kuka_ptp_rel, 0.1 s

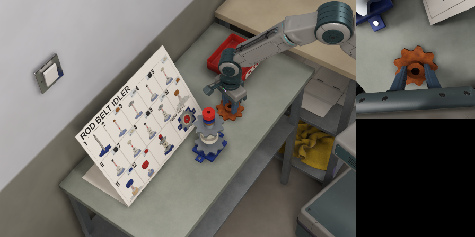R joints -43 43 -5 90 5 47 130, 498 363 22, 0 0 -100, 100 -6 0, 35. Torso joints 456. Camera -399 1219 1621, 49 -35 -80, -64 -76 -6

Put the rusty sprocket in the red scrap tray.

PTP_REL {A1 -0.01, A2 -0.05, A3 0.00, A4 0.03, A5 0.00, A6 0.02, A7 0.01}
GRIP(21.3)
